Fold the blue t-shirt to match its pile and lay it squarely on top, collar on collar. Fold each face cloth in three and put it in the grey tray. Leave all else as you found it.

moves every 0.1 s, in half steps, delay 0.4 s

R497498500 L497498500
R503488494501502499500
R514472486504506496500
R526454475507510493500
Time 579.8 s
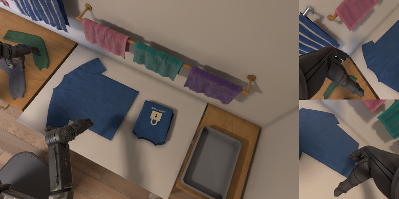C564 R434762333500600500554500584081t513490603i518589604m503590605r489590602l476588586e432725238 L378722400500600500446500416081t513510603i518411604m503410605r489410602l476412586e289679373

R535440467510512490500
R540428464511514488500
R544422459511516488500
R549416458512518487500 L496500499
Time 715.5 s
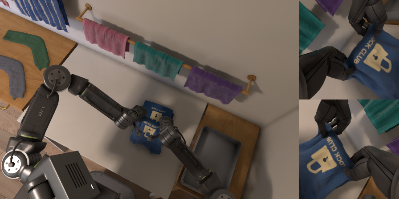C564 R530758337502600500501500600005t513535603i515553605m503552605r489549603l476547592e573710251 L505758347498600500434499425001t518463602i517447606m503451605r489455602l477454591e425682355

R502508510499500501500 L502508510
R503508508 L502508510
R503508508 L500506508
R503506508 L500506508500500500500
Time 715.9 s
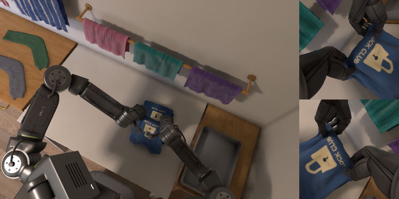C564 R531759338502600499501501600005t513535603i515553605m503552605r489549603l476547592e572711252 L505760349498600500434498425001t518463602i517447606m503451605r489455602l477454591e425683355

R502506510497500500500 L500506511499500501500
R500506508 L500508511
R502508510 L502508510
R502508510 L502508510499500499500
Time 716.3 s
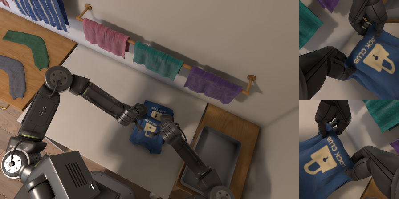C564 R532761340501600498500502600005t513535603i515553605m503552605r489549603l476547592e572712254 L506761351498600499434497425001t518463602i517447606m503451605r489455602l477454591e425685355

R502508510 L500508508
R502506510500502500500 L500508508497500500500
R502508510499502501500 L500508508
R500508508 L502508510
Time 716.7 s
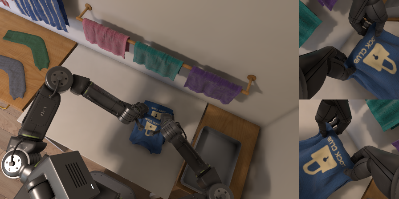C564 R532763342501600497500503600005t513535603i515553605m503552605r489549603l476547592e571712255 L507763353497600498434496425001t518463602i517447606m503451605r489455602l477454591e426686355

R503508508497500500500 L502508510
R503506508 L502508510
R503506508 L502508510499500501500
R500508508 L500508508
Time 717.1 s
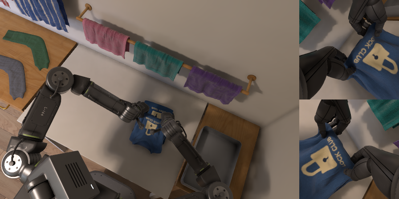C564 R533764344500600496501504600005t513535603i515553605m503552605r489549603l476547592e571713257 L507765354497600497434495425001t518463602i517447606m503451605r489455602l477454591e426687356

R500508508e497496511 L500508508
R500508508499500501500e496498513 L500506508
R502506510 L500506511
R503508508 L500508511499500499500
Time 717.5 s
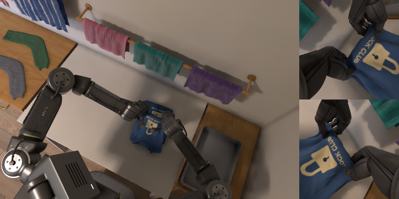C564 R534766346500600495500505600005t513535603i515553605m503552605r489549603l476547592e570714258 L508766356496600496434494425001t518463602i517447606m503451605r489455602l477454591e426689356

R503508508 L502508510
R503508508 L500508508e500520503
R502508510499500499500 L500508508499500501500e500522503
R502508510 L500508508
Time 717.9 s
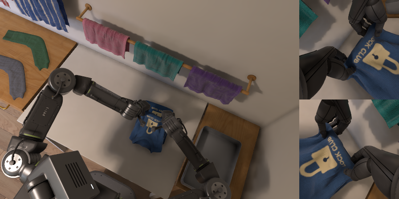C564 R534768348499600495500505600005t513535603i515553605m503552605r489549603l476547592e570713260 L509768358496600496434494426001t518463602i517447606m503451605r489455602l477454591e427690356

R502506510 L502508510
R500506508499502501500 L500508508
R502508507 L500508508
R503508508 L500508508497500500500
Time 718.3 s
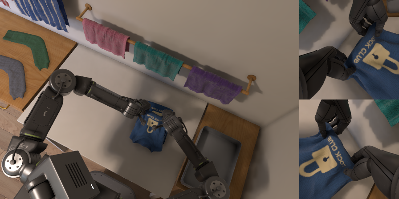C564 R535769349500600494500506600005t513535603i515553605m503552605r489549603l476547592e569714261 L509769360496600495434493426001t518463602i517447606m503451605r489455602l477454591e427692356

R503508508 L502508510
R502508510499500499500 L502508510
R500508508 L500508511
R500508508 L500508508
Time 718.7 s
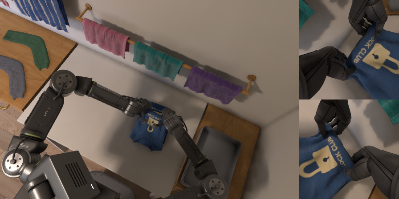C564 R535771351499600493501507600005t513535603i515553605m503552605r489549603l476547592e569715263 L510771361495600494434493426001t518463602i517447606m503451605r489455602l477454591e427694356

R502508507499500501500 L500508508500500500500
R503508508 L500508508
R503508508 L500508508499500501500
R502508510 L500508508
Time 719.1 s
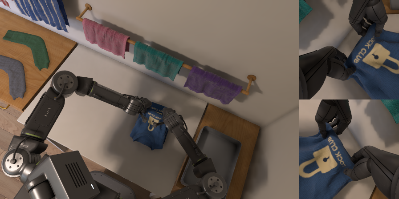C564 R536773353499600492501508600005t513535603i515553605m503552605r489549603l476547592e568716265 L511773363495600493434491426001t518463602i517447606m503451605r489455602l477454591e428696356

R500508508499500499500 L500508508
R502508507 L500510508
R502508507497500500500 L500510508499500499500
R502508507 L500510508497500500500
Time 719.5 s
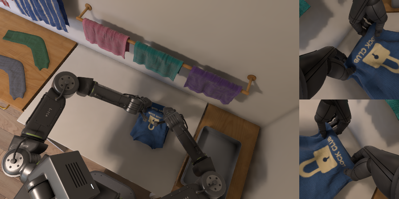C564 R537774355498600492500508600005t513535603i515553605m503552605r489549603l476547592e567717266 L511774365495600492434491426001t518463602i517447606m503451605r489455602l477454591e428697356

R503508508 L500508508
R503508508 L502508510
R503508508 L502508510
R500508508 L500508508
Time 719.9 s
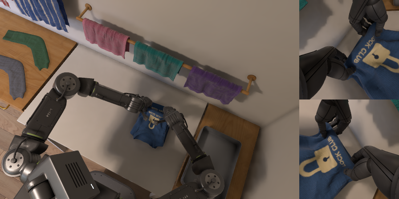C564 R537776356498600491500509600005t513535603i515553605m503552605r489549603l476547592e566717268 L512776367495599492434490426001t518463602i517447606m503451605r489455602l477454591e429699356

R500508508499500501500 L500508508499500501500
R500508508 L500508508
R503508508 L500508508
R503508508499502499500 L500510508
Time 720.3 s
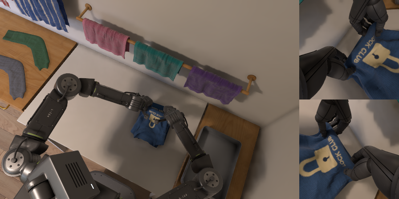C564 R538778358498600490500510600005t513535603i515553605m503552605r489549603l476547592e566718269 L512778369494599491434489426001t518463602i517447606m503451605r489455602l477454591e429700356

R502510507 L500510508499500499500
R502510507497500500500 L500510508
R502510507 L502508507497500500500
R502508507 L502508507
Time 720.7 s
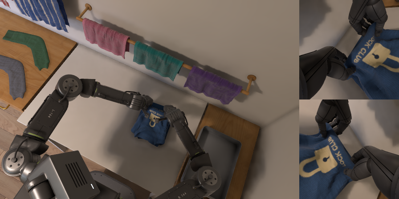C564 R538779359497599490500510599005t513535603i515553605m503552605r489549603l476547592e565719271 L513779370493599490434488426001t518463602i517447606m503451605r489455602l477454591e430702356

R502508507 L500508506
L499506504
R499502501
hold
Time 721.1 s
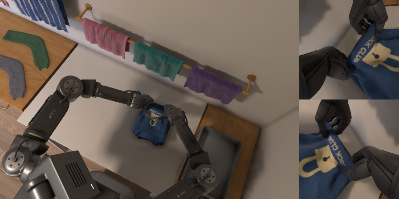C564 R539782361497599488500512599005t513535603i515553605m503552605r489549603l476547592e564720273 L514782372494599489434487426001t518463602i517447606m503451605r489455602l477454591e431704355

hold
hold
hold
hold
hold
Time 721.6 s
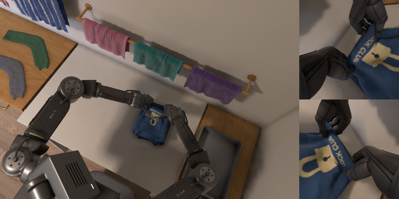C564 R540783362497599488500512599005t513535603i515553605m503552605r489549603l476547592e563721273 L514783373493599488434487426001t518463602i517447606m503451605r489455602l477454591e432705355

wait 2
L497500500
R500500503 L499500504
R500500506 L500500506
R500500508 L499500507
R499500507 L499500507
R500500506 L499500507
R500500506 L499500507
hold
R499498501
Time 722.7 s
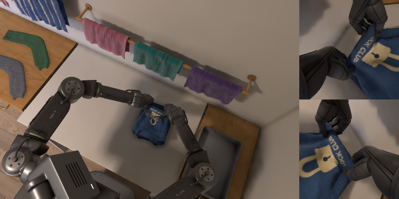C564 R540783363497599488500512599005t513535603i515553605m503552605r489549603l476547592e562721274 L514783373493599488434487426001t518463602i517447606m503451605r489455602l477454591e432705355

L497498500
hold
hold
hold
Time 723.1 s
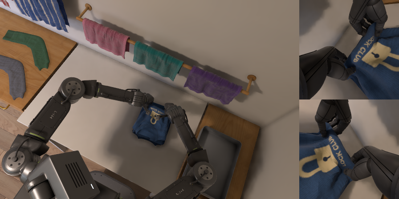C564 R540783364497599488500512599005t513535603i515553605m503552605r489549603l476547592e562721275 L514783375493599488434487426001t518463602i517447606m503451605r489455602l477454591e432706355

R499498501 L499498501503500500500
R500498503504500498500t503519491i502484495m500493498r500499499l500502500 L497496503504500498500t498483491i500516494m501506497r501499500l499498500
R499496504t501503498i502494498m500499499r500503500l500506500e499494504 L499496504t496499499i501506498m500499500r500494500l500493501
R500496503506502497500t500493502i501499500m500501500r500504499 L499496504504500498500t495509502i501502500m500498501r500493500l500494500
R500496506t499485502i500506500m500507500r501508499l500509500 L500496506504500498500t494516502i501495499m500492500r500491500l500491500
R500498506504500498500t498490501i500501500m500502500r501503499l500504500 L500498506506500497500t495511502i500499500m500497500r500497500l500496500
R500498506504500498500t499488500i500506499m500505500r500506500l501507500 L499498507t496513501i500493500m500493500r500494500l500492500
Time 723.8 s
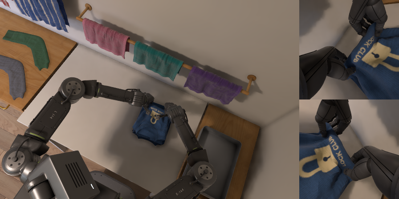C564 R540783364497599488500512599005t513535603i515553605m503552605r489549603l476547592e562721275 L515783375493599489433488426001t518463602i517447606m503451605r489455602l477454591e432706355

R499498504t500498500i500501500m500501500r500501500l501502500 L500498506504500498500t497508500i500498500m500498500r500497500l500496500
R499498504503500497500t500495500i500506500m500506500r500506500l500507500 L500498506t499509499i500493500m500493500r500492500l500492500
R500498506503500497500t500499500i500502500m500502500r500503500l500503500 L500498506504500498500t501499500i500499500m500498500r500497500l500498500
R502498507504500498500t500494500i500507500m500507500r500508500l500508500 L500498506t502502500i500494500m500494500r500493500l500494500
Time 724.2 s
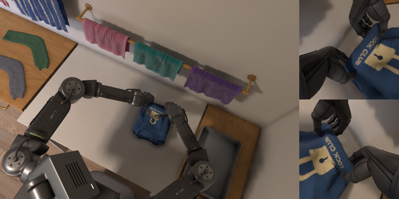C564 R541783366498600491501509600021t513523605i518556606m503556605r490556602l476557592e562720276 L515783376495600492433490426019t513477604i518445605m503445605r489446602l477445592e432706355

R502498507504500498500t500499500i500501500m500501500r500502500l500502500 L500496506503500497500t501500500i500497500m500497500r500497500l500497500
R502496507t500494500i500506500m500506500r500506500l500506499 L500496506503500497500t501506500i500492500m500492500r500492500l500492500
R502496507504500498500t500498500i500501500m500501500r500501500l500501499 L502496507504500498500t500501500i500498500m500498500r500498500l500498500
R502496507t500493500i500506500m500507500r500506500l500506500 L500496508504500498500t500506500i500494500m500494500r500494500l500494500
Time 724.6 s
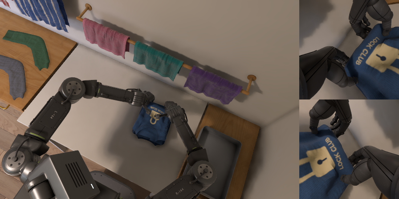C564 R541783367500600493501507600030t513518605i518561605m503561605r490560602l477562592e561720276 L515783378495600494433492426033t511485604i518439605m503439605r489439602l477438592e433706355

R503496508504500498500t500498500i500501500m500501500r500501500l500501500 L502496510504500498500t500502500i500498500m500498500r500498500l500498500
R503494508504500498500t500494500i500506500m500506500r500506500l500506500 L500494511504500498500t500506500i500495500m500495500r500495500l501497500
R504492510506500497500t500498500i500502500m500502500r500502500l500501500 L500492511504500498500t500502500i500498500m500498500r500498500l500499500
R504490507t500496500i500505500m500505500r500505500l500504500 L499492510504500498500t500503500i500497500m500497500r500497500l500497500
